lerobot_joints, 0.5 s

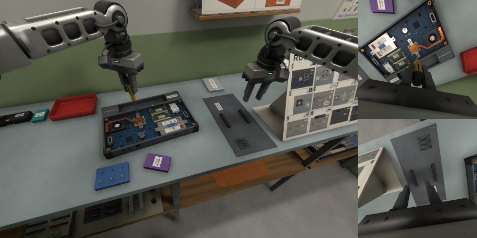R joints 86 44 -83 76 -94 93 22, 533 -276 977, 0 0 -100, -17 98 0, 40. L joints 94 25 -91 66 -87 93 -162, 553 153 1007, -2 0 -100, 40 92 0, 21. Torso joints 433. Base. Camera 120 -2 1306, 69 -2 -72, -3 -100 0
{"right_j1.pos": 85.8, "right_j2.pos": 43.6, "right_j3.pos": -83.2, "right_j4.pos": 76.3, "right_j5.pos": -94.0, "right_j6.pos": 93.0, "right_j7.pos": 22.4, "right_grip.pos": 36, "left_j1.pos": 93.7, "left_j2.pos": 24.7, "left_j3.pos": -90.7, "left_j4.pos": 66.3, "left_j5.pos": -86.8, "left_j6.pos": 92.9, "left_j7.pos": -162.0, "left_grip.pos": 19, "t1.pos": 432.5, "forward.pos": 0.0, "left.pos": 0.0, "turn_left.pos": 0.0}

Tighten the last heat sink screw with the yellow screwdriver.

{"right_j1.pos": 85.8, "right_j2.pos": 43.6, "right_j3.pos": -83.2, "right_j4.pos": 76.4, "right_j5.pos": -94.0, "right_j6.pos": 93.0, "right_j7.pos": 22.4, "right_grip.pos": 36, "left_j1.pos": 94.1, "left_j2.pos": 24.9, "left_j3.pos": -90.4, "left_j4.pos": 66.6, "left_j5.pos": -86.3, "left_j6.pos": 92.8, "left_j7.pos": -116.9, "left_grip.pos": 0, "t1.pos": 432.6, "forward.pos": -0.1, "left.pos": 0.0, "turn_left.pos": 0.0}
